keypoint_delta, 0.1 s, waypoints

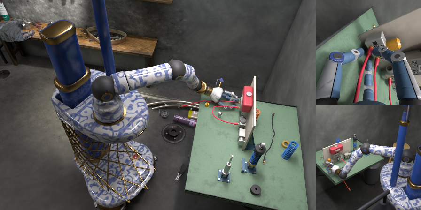R 441 1226 1035, 92 29 -27, -9 -51 -85, 24, tips 0 -19 146, 17 9 147, -19 11 147. Base. Camera 1923, 0 77 64, 100 0 0

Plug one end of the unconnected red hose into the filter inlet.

R490480500502512520498488480t500488500i510507500m486509499 B500500500
